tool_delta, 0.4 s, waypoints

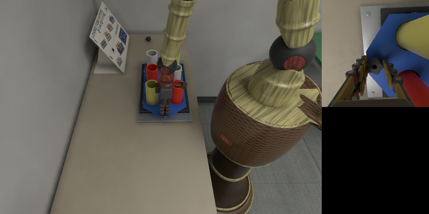R 26 817 667, -1 100 1, -2 -1 100, 36. Base. Camera 895, 1 77 64, 100 -1 0

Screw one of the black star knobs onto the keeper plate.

R497499501500500603490 B500500500
